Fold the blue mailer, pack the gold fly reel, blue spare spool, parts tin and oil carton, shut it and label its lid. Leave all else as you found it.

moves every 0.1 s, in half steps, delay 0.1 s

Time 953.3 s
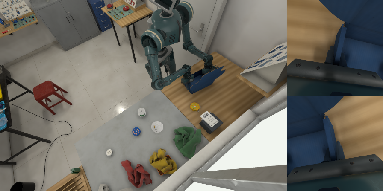C560 R576773421518591463410500456009e504717400 L625774443519590460410500457010e586740532

L501546504503498501497
L501546504503498501497
L499546503503498501497
hold
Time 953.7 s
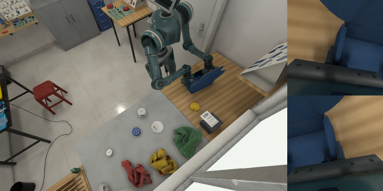C560 R576773421518591463410500456009e504717400 L625775443518590462410500457009e586740531

L501544502
R502500499499498498510 L501540502500498500507
R502498499499498498507 L501520502
R501498497499500498508 L501500502500498500512
R501494497497500499500 L500490500
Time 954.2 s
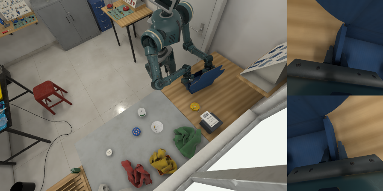C560 R576773421519591463411500455019e503717400 L625775443518591463410500457016e587740531

R500490500 L502488499
L502490499
hold
hold
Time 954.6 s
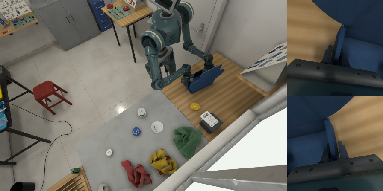C560 R576772421519591462411500455022e504717400 L625773443518591462410500456022e586740531

hold
hold
hold
R493460512 L493460512
R489420522500500500505e511482488 L489418527500500500504
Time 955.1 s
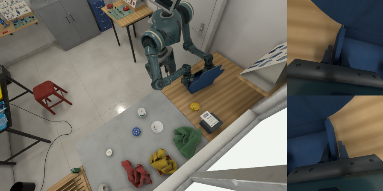C560 R576771421519591462411500455022e504717400 L625772444518591462410500456022e586740531

R483406524e512476482 L493402536
R473412514501498502508 L507410542
R452444479504492502500 L542438547
R432478442504488502508 L575468553500502500500
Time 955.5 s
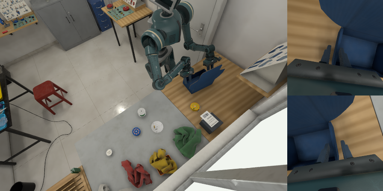C560 R571752425520591463412500453035e505713397 L626752452519590461410500456026e589740533

R428496423503486505500 L592480556
R433500420503486505508 L587484552501502502500
R440500415505486504500 L556490532
R444500410505486504508
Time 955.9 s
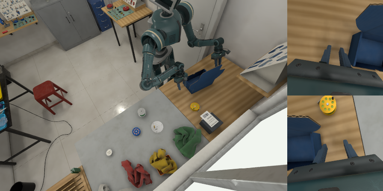C560 R555751409520593468417499444051e482701390 L645748463518591462410500457026e599737538

R447502408503488505500 L500500500
R453502406503486505511
R469500405505484504500
R486500405506482505513
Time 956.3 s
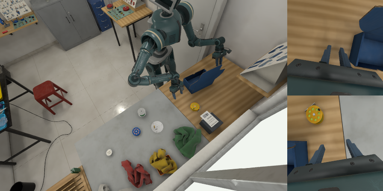C560 R545751389520595474423499436070e463685390 L645748463518591462410500457026e600736539

R531500428506480505500e528504488
R576502455506480505510e569532477
R600502480506482505500
R606502496505484507508
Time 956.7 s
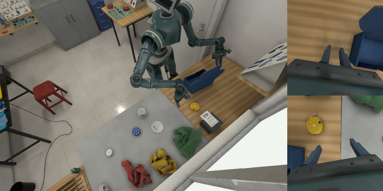C560 R555751375520596482434500425088e467684388 L645748463518591462410500457026e600737539

R605502501503486505500
R599508503504488502500
R574538503502492503500
R547564502501494502500
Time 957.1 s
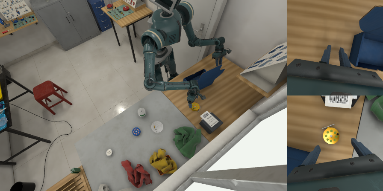C560 R577752375518598488442500419097e489693385 L645748463518591462410500457026e600736539

R520550501
R503518501499500498503
hold
R498500501500500500500
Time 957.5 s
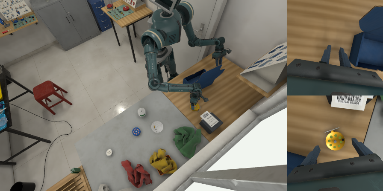C560 R581760375518598488443500418099e497698387 L645748463518591462410500457026e600736539

hold
hold
R502536499500494500500
R504570499500490500489
R503570501500492500500
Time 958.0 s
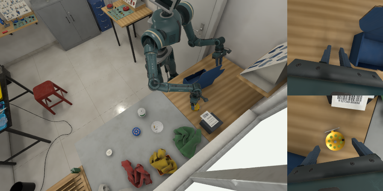C560 R581763375518598489445500417100e497699388 L645748463518591462410500457026e600736539

R500548500
R498524501
hold
R500500500
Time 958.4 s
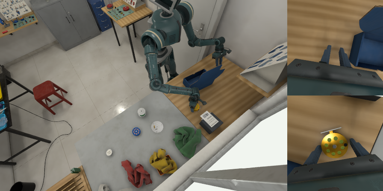C560 R581774375518598489448500415089e499703390 L645748463518591462410500457026e600737539

R500500500500500500478
hold
hold
hold
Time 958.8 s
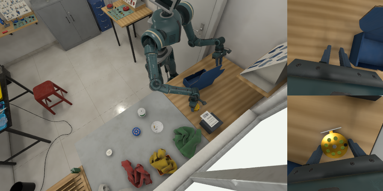C560 R581774375518598489448500415074e499703390 L645748463518591462410500457026e600737539

hold
hold
hold
R500500500500500500504
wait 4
R502454499
R501406497e488460479
R494388495500502500500e484450477
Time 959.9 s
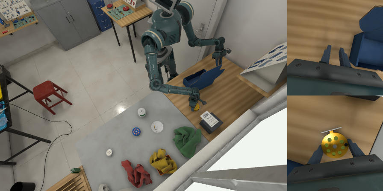C560 R581771375518598489448500415073e498702389 L645748463518591462410500457026e600737539

R480398489500506500500
R449434474500512500500
R418468462500520500500
R400490464500524500500
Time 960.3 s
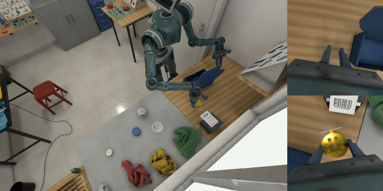C560 R576751372517598488443500418073e491692385 L645748463518591462410500457026e600736539

R397496481500526500500
R407498520500528500500
R422498556501530502500
R440498582501528502500
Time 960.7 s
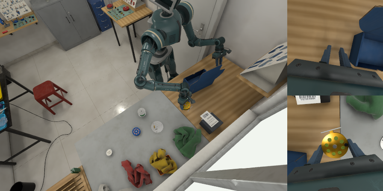C560 R554750369515598485428500430073e472686387 L645748463518591462410500457026e600736539

R452498596501524502500
R462500601500522500500
R473500603500522500500
R499500602501520502500e527526494
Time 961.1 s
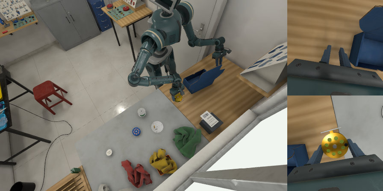C560 R542749389512598482416500446073e463683389 L645748463518591462410500457026e600736539

R528502597503516501500 Le495504496
R562502581503512501500
R584502563
R597500550500502500500
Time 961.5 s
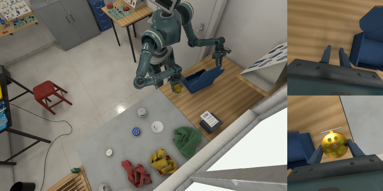C560 R548750410509598482410500457073e475693388 L645748463518591462410500457026e599737538

R599500546
R600500543e614534519
R600502543e612522525
R601502545
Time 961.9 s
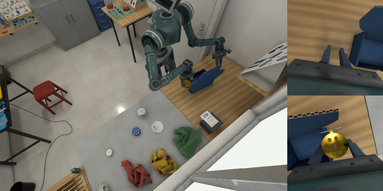C560 R569750420509598481409500458073e501704391 L645748463518591462410500457026e599737538

R601500545
R600500543
R600500543
R600500543
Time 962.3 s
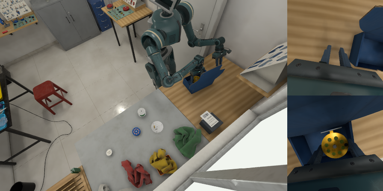C560 R592750429508598481409499458073e524708399 L645748463518591462410500457026e599737538

R593500541e580486550
R556500525502500499500
R517500508
hold
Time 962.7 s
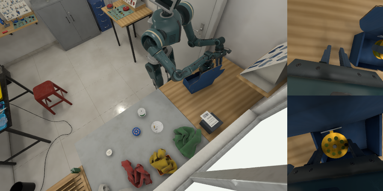C560 R610750437508598481409499458073e541706410 L645748463518591462410500457026e599737538

hold
hold
hold
R501538497500498500500
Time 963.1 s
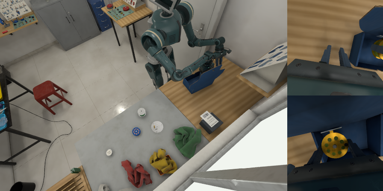C560 R610750437509598481409500458073e541706410 L645748463518591462410500457026e599737538

R503578498
R502592499
R498584501
R498564501
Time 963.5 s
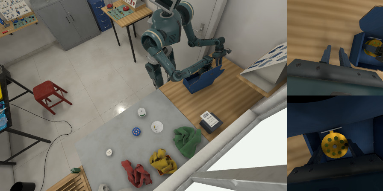C560 R611764437509598481410500457073e539711412 L645748463518591462410500457026e599737538

R500540500499500498510
R500518500500500500507
hold
hold
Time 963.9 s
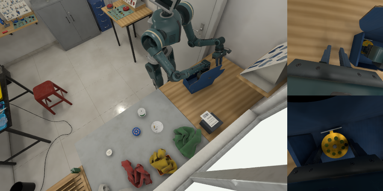C560 R611774437509598481410500457083e538714415 L645748463518591462410500457026e599737538

hold
hold
R500454500e506480484
R499408498e508466473
R492394496e504464471
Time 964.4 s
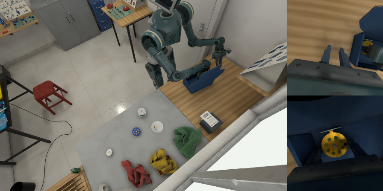C560 R610770437509598481410500457080e538713413 L645748463518591462410500457026e599737538

R477406491500500500500e493470468
R447442476
R416478463
R400496457
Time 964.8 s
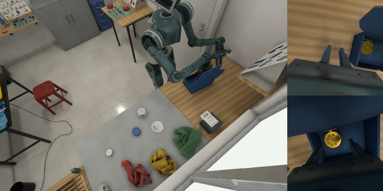C560 R605751435510598481410501457080e535707406 L645748463518591462410500457026e599737538

R401500458500500500503
R401500458e404492454
R400502459e400484459
R399502458499500503500e395480467
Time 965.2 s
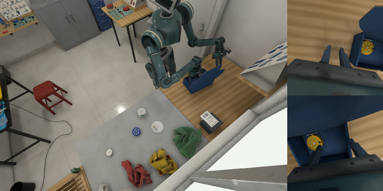C560 R583750425510598481410501457083e515707395 L645748463518591462410500457026e599737538

R399500458e392472472
R400502457
R403500457
R402500456
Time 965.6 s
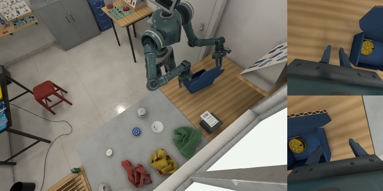C560 R561751416510598481410501457083e490701389 L645748463518591462410500457026e599737538

R404500454498500501503
R406500451
R406500448
R406500443
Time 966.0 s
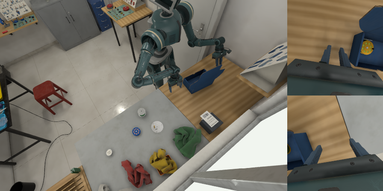C560 R539751406509598481410500457086e465687390 L645748463518591462410500457026e599737538

R409498441
R412498439
R413500436
R416500434498500501503e459428543
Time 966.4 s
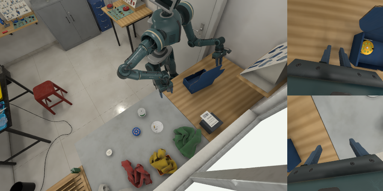C560 R519751394509598481410500457086e447665397 L645748463518591462410500457026e599737538

R417500431
R420498429
R422498425
R425500423
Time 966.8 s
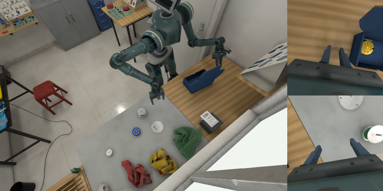C560 R501751379509598481410500457089e439651406 L645748463518591462410500457026e600737538

R427500421
R428500419
R430500419498500501503e496508501
R431500416e494516499
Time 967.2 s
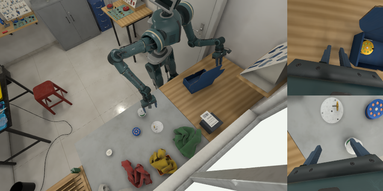C560 R485751362509598482409501458089e439646408 L645748463518591462410500457026e600737538

R432500418e498524494
R431500416e502530489
R432498418
R432500418499500503500
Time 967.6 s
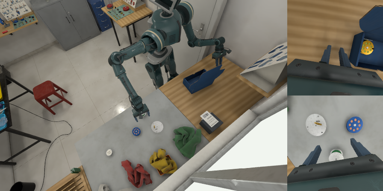C560 R470751343510598481409501458092e438652407 L645748463518591462410500457026e599737538

R434506421
R449538440
R468564464
R483550482
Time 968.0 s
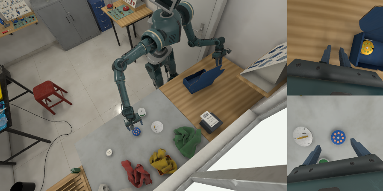C560 R457754327509598482409501458092e443661401 L645748463518591462410500457026e599737538

hold
hold
hold
R503538505
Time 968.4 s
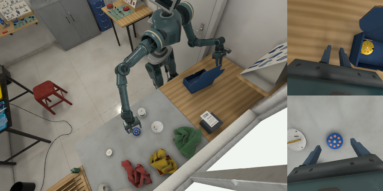C560 R455760325509598481409500457092e446666398 L645748463518591462410500457026e599737538

R504570509500500500491
R503568508
R499548503
R501524502
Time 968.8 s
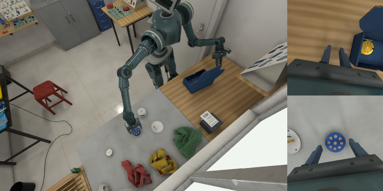C560 R455771326509598481410500457083e449672396 L645748463518591462410500457026e599737538

R500508500
hold
R500500500500500500476
hold
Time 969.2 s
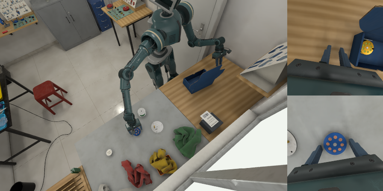C560 R455775326509598481410500457083e450674395 L645748463518591462410500457026e599737538

hold
hold
hold
hold
R500500500500500500492
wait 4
R500454500
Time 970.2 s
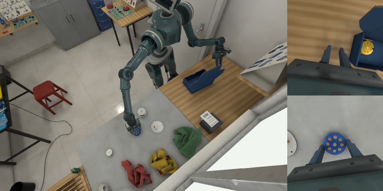C560 R455775326509598481410500457067e450674395 L645748463518591462410500457026e599737538

R503406501
R506388505
R517400515
R541434535
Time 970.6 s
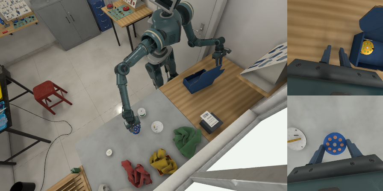C560 R456759327509598481409500458067e444664399 L645748463518591462410500457026e599737538

R565470560
R578490572
R581496573
R581500573501500497500
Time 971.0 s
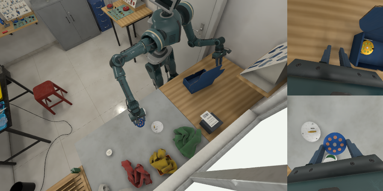C560 R468750338508598481409499458067e439653406 L645748463518591462410500457026e599737538

R580502574e496490508
R578500575
R581500576502500499500
R578500575
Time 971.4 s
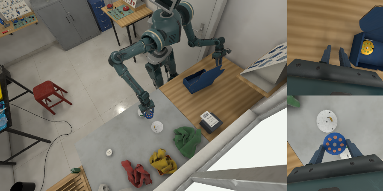C560 R486749355509598480409500457067e439650407 L645748463518591462410500457026e599737538

R581502576
R580502574502500499500
R580500574
R578500575
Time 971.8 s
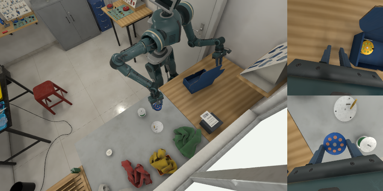C560 R503749371509598481410500457067e441653404 L645748463518591462410500457026e599737538

R579500577502500499500
R580500574
R581502576
R578502575
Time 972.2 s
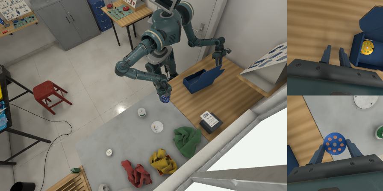C560 R520749387509598481410500457067e447665397 L645748463518591462410500457026e599737538

R579500577502500499500
R579500577e583588472
R580500574e599584478
R582500570
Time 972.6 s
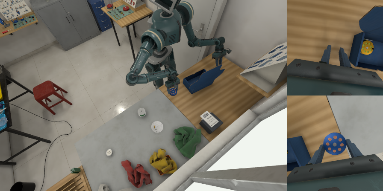C560 R537749404509598481410500457067e462685390 L645748463518591462410500457026e599737538

R586500565
R592500556
R598500547502500499500
R602500532
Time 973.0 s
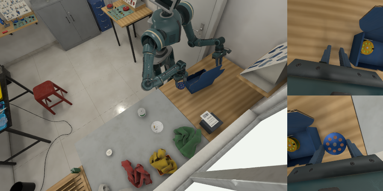C560 R556749418509598481410500457067e487702389 L645748463518591462410500457026e599737538

R606500524
R606502517e602508522
R600508512
R578536507
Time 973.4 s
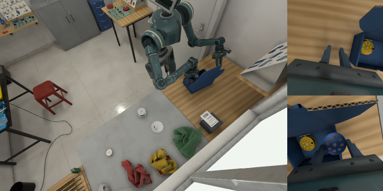C560 R579749423509598481410500457067e511707394 L645748463518591462410500457026e599737538

R547570504
R520594501
R503600501
R498578501
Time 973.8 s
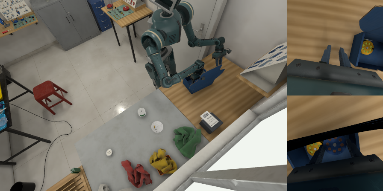C560 R592762424509598481410500457067e520712400 L645748463518591462410500457026e599737538

R497546499500500500510
R497520499500500500508
hold
hold
